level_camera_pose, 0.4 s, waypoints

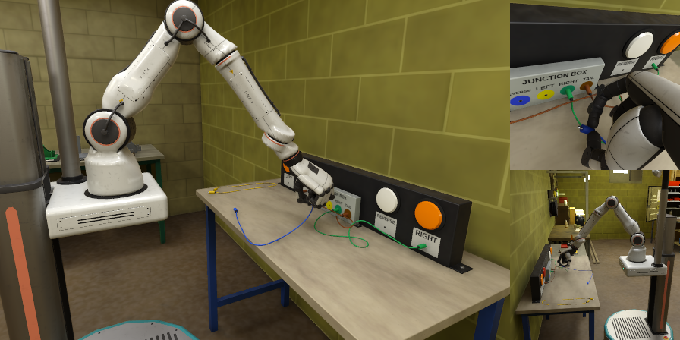R 203 388 1034, -1 95 31, 95 11 -30, 0, tips 25 53 155, 35 76 156, 9 64 89, -14 61 79, -31 59 72. Base. Camera 452, 0 24 97, 100 -1 0
R551597508499595531595511470000t500500500i500500500m500500500r500500500l500500500 B500500500

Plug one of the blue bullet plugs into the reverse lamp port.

R564597496510595530582509443000t505518489i495484490m500500499r500500499l501500500
